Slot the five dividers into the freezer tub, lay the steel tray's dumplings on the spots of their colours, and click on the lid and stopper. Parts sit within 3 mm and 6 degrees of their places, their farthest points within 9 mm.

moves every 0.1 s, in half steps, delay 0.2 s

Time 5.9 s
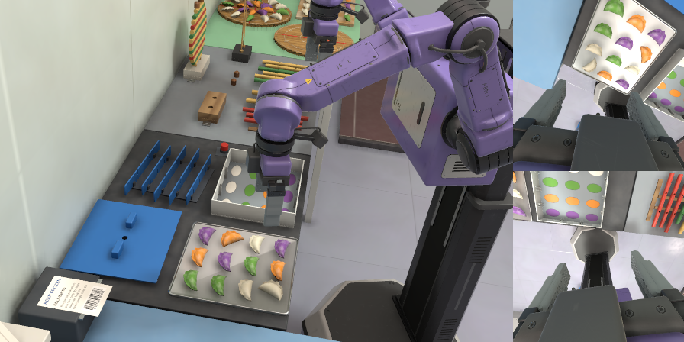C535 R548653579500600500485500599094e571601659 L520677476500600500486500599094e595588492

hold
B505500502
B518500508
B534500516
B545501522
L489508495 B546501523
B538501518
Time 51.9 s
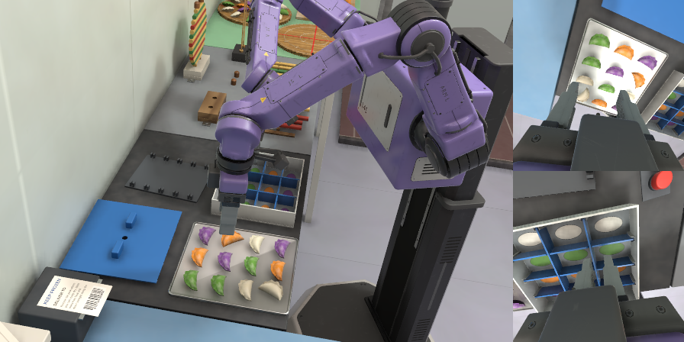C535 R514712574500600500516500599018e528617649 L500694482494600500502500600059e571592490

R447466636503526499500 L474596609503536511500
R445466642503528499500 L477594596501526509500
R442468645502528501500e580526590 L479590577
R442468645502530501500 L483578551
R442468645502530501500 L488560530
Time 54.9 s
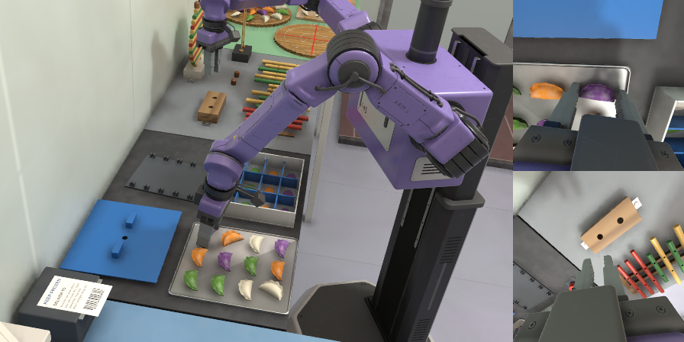C535 R485694648500600500561500579018e559642687 L492729510487599505530500595056e552610499

hold
hold
L500500500500500500497
hold
hold
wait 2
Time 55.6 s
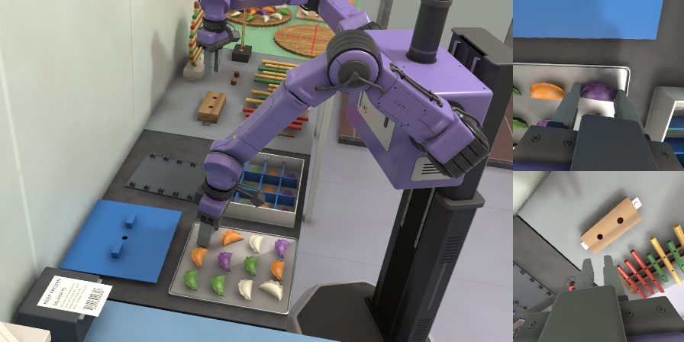C535 R485694648500600500561500579018e559642687 L491729510487599504530500595051e552610499

hold
hold
hold
L500500500500500500497
hold
hold
hold
hold
hold
L500500500500500500497
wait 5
Le499500489
Le500504468
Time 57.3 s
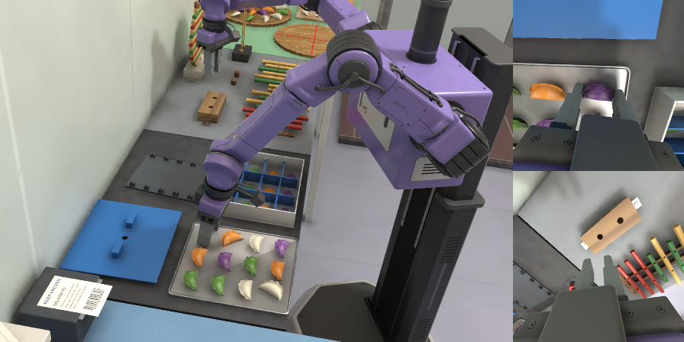C535 R485694648500600500561500579018e559642687 L491729510487599504530500595047e552610499

Le498508449
L501500498e499512434
Le499518428
Le500524424
L500500500e500530422
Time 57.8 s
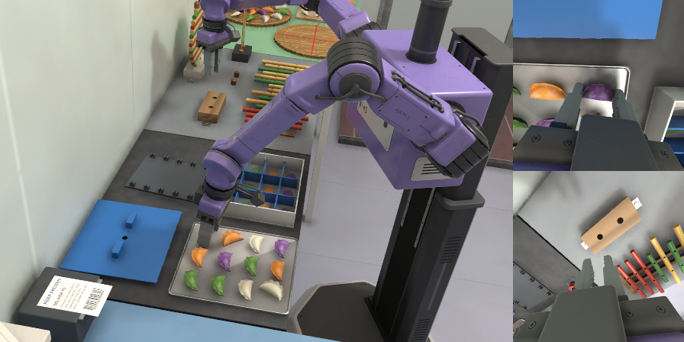C535 R485693648500600500561500579018e559642687 L492729510487599504530500595047e552612490

Le502538418
Le504546417
Le505556415
Le508562418
L499490497e511556430
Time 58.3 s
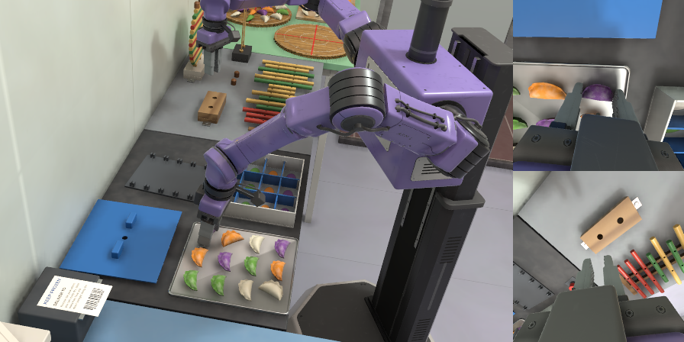C535 R485694648500600500561500579018e559642687 L492729510487599504530500595047e552620473

L499474497e514528452
L503454505e516496476
L513438517e519470494
L528438537e517460506
L545452555499500497500
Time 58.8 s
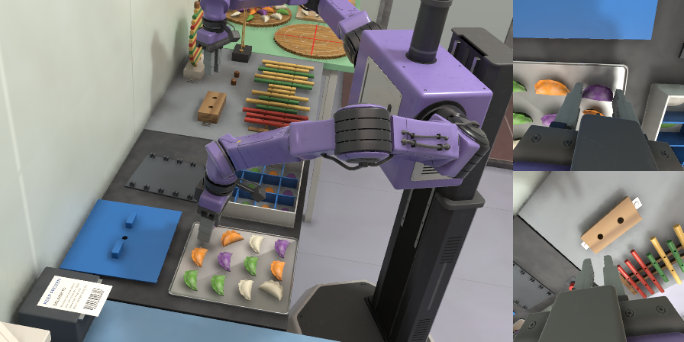C535 R485694648500600500561500579018e559642687 L492723511486599505530500596047e555624464

L562470575498498493500
L579486593497494491500
L592494610496492486500e486464569
L602498620497492484500e483470578
L605500623497492484500e482476587
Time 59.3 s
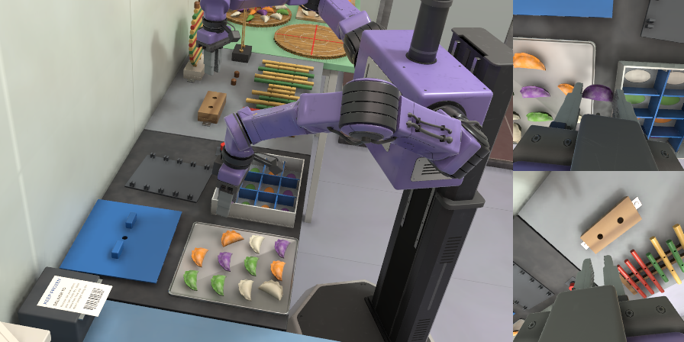C535 R485694648500600500561500579018e559642687 L505716527490600503527500596047e556615472

L605500623497492484500e484480592
L605500623496492482500e486486594
L607500624496492482500e487492597
L603500621497492482500e490498596
L597500614499492485500e493502590
